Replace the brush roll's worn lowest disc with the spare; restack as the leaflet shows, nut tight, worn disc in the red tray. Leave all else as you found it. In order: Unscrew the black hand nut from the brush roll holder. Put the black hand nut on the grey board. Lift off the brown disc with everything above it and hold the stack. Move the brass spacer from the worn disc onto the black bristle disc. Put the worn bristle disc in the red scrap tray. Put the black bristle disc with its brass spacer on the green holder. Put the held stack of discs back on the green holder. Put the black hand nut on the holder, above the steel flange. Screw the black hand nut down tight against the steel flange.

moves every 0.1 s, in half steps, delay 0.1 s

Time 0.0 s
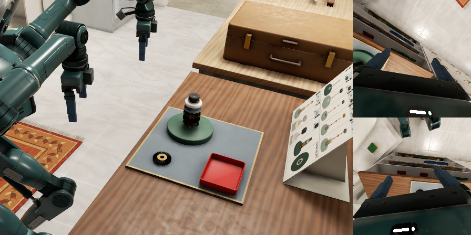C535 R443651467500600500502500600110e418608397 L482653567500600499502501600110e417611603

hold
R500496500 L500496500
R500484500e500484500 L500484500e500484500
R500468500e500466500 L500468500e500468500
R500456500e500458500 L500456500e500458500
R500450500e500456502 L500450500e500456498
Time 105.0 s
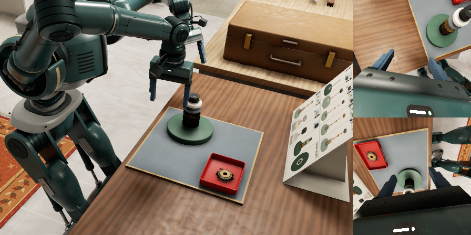C535 R504646473501600501403501526089e445571432 L529657556531587461422500438091e486619648

R468500451e461514457
R482500474500500500500
hold
hold
hold
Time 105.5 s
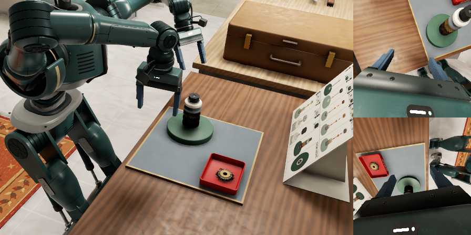C535 R498645464501600501403500526090e436574423 L529657556531587461422500438091e486619648

hold
hold
hold
hold
hold
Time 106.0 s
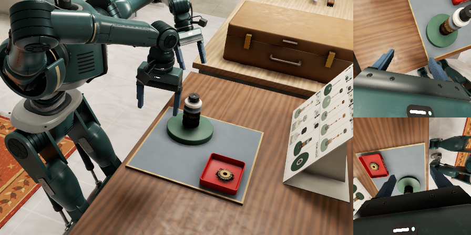C535 R498645464500600501403500526090e436573423 L529657556531587461422500438091e487619648

hold
hold
hold
hold
hold
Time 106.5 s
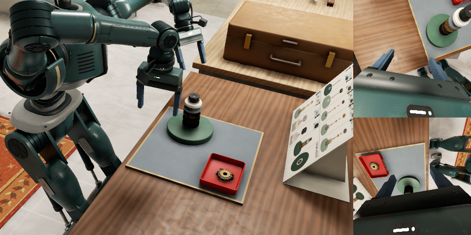C535 R498645464500600501403500526090e436573423 L529657556531587461422500438091e487619648

done
